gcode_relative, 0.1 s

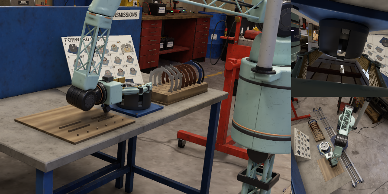R 530 245 102, 0 -100 1, 100 0 -3, 138. Camera -522 1673 535, 55 -79 -27, -81 -59 8

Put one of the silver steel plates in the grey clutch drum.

G91 G1 X-0.3 Y0.0 Z-0.1 A0.2 B-0.1 C0.0 S149.6
